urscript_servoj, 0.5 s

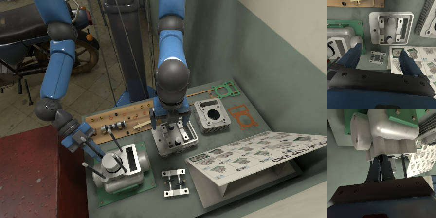R joints 4 6 79 49 -54 -67, 593 -116 136, 58 57 -58, -70 71 0, 10. L joints -10 20 91 0 -111 10, 540 135 214, 0 0 -100, 0 100 0, 94. Torso joints 793. Base. Camera 803 73 714, -54 9 -84, 15 99 1
servoj([0.0717, 0.0968, 1.3832, 0.8526, -0.9429, -1.1762]) # right
rq_move(228) # right
servoj([-0.1729, 0.3415, 1.5898, -0.0001, -1.9312, 0.1729]) # left
rq_move(0) # left
set_torso([0.793])
set_base([0.000, 0.000, 0.0000])

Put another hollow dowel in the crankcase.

servoj([0.0724, 0.0963, 1.3849, 0.8520, -0.9443, -1.1753]) # right
rq_move(188) # right
servoj([-0.1727, 0.3420, 1.5871, 0.0000, -1.9296, 0.1727]) # left
set_base([0.000, 0.000, -0.0001])
